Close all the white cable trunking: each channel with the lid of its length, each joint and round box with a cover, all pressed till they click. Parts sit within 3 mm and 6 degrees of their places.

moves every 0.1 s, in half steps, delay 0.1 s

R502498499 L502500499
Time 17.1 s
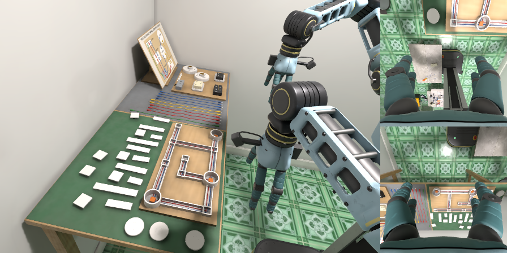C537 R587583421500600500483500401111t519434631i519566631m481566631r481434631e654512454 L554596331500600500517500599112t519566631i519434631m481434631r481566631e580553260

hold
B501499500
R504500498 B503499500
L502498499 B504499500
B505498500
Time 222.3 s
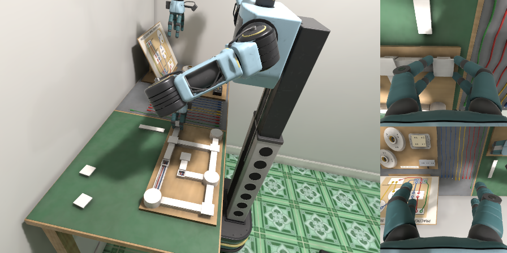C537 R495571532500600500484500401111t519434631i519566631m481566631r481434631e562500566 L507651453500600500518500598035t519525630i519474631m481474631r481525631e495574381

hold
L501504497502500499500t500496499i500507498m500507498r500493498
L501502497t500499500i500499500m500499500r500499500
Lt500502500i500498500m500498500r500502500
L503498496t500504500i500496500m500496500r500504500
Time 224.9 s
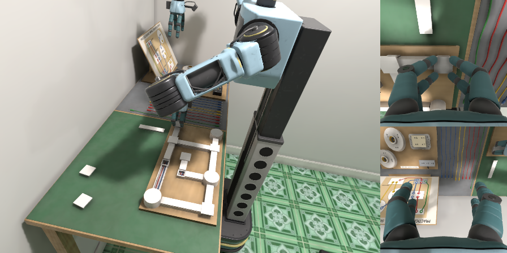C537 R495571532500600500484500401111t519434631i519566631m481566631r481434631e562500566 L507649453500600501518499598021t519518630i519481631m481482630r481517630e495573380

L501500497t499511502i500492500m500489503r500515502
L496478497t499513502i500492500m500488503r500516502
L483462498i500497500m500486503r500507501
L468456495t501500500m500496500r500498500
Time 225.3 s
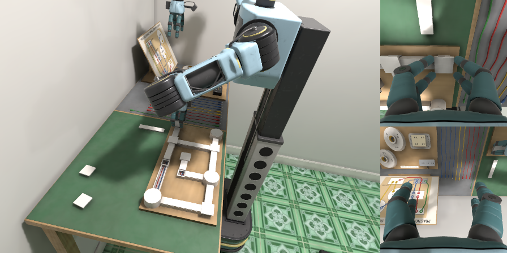C537 R495571532500600500484500401111t519434631i519566631m481566631r481434631e562500566 L506647453500600500518500598038t518529632i519474631m481474632r481530632e495573380

L443468492t501496499i500501500m500502499r500495499
L424484490r500495499
L405492488t500497499m500503499
L400498489
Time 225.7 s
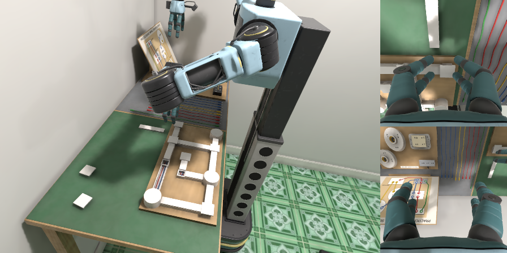C537 R495571532500600500484500401111t519434631i519566631m481566631r481434631e562500566 L496642451500600500518500598036t519526631i519474631m481473632r481526631e493569377

L407504489t500499500
L422510491
L446520493
L465524494
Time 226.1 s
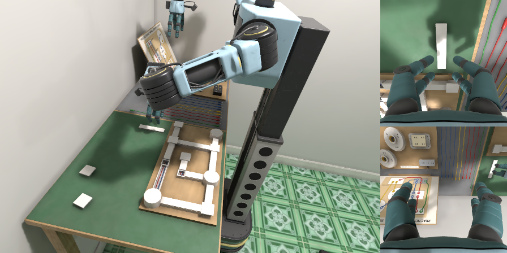C537 R495571532500600500484500401111t519434631i519566631m481566631r481434631e562500566 L479643450501600500518500598034t519525631i519475631m481475631r481525631e492566377

L484520495
hold
hold
L502500499
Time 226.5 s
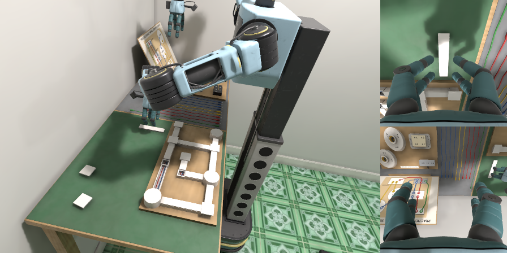C537 R495571532500600500484500401111t519434631i519566631m481566631r481434631e562500566 L476646449500600500518500598034t519525631i519475631m481475631r481525631e493567378

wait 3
L502522499
L502544499
L502554499
L501548497
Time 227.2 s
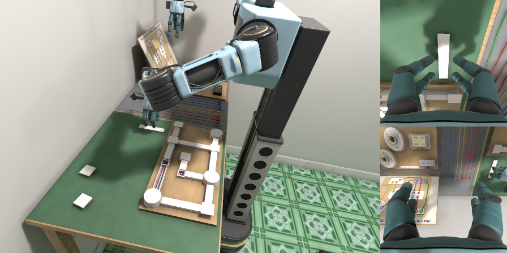C537 R495571532500600500484500401111t519434631i519566631m481566631r481434631e562500566 L476650449500600500518500598034t519525631i519475631m481475631r481525631e493569379

L504536498
L504524498
L502514499
hold
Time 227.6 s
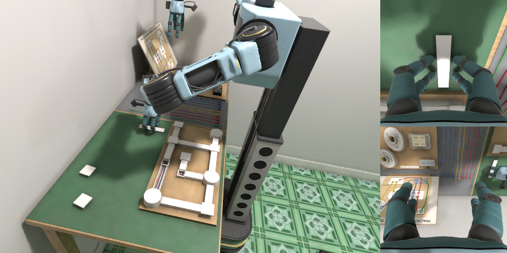C537 R495571532500600500484500401111t519434631i519566631m481566631r481434631e562500566 L476657449501600500518500598034t519525631i519475631m481475631r481525631e494572381

hold
Lt500495500i500506500m500506500r500495500
Li500510500m500510500r500490500
L501502497i500505500m500505500r500496500
